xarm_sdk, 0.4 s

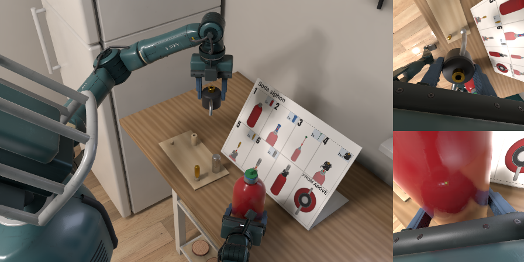R 536 190 64, 47 82 -32, 87 -50 1, 91. L 478 399 355, 1 -1 -100, 94 -34 1, 56. Base. Camera 210 -507 1075, 18 72 -67, 97 -24 0
right.set_servo_cartesian([536.3, 190.1, 64.4, 178.9, -71.1, 61.1])
right.set_gripper_position(705)
left.set_servo_cartesian([478.4, 399.4, 355.4, 179.4, 0.7, 70.2])
left.set_gripper_position(429)
base.move(0.0, 0.0, 0.0)

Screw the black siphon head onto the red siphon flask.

right.set_servo_cartesian([536.4, 189.8, 64.6, 178.0, -71.1, 62.0])
right.set_gripper_position(618)
left.set_servo_cartesian([517.2, 294.0, 367.8, 179.7, 1.3, 89.9])
left.set_gripper_position(339)
base.move(-0.1, 0.2, 0.0)
